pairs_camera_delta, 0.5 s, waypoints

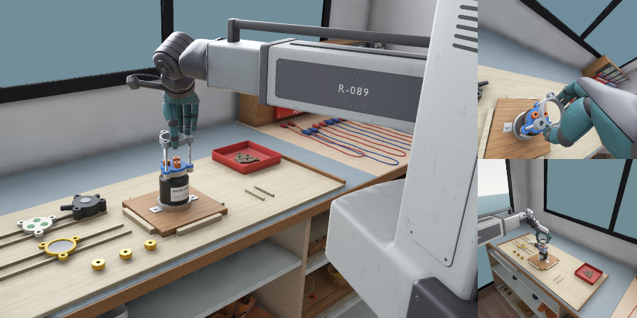R -142 -49 1099, 0 92 38, -9 -38 92, 52, tips 15 13 122, 21 82 123, 4 79 123, -12 74 120, -28 76 108. Base. Camera 572, 3 -92 -38

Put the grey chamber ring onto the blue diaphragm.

position x=-1 y=+33 z=+13 grip=-15 thumb thumb_x=+2 thumb_y=+17 thumb_z=-3 index index_x=-1 index_y=-11 index_z=+0 middle middle_x=+1 middle_y=-10 middle_z=-2 little little_x=+0 little_y=+0 little_z=+0 | base forward=+0 left=+0 turn_left=+0.0
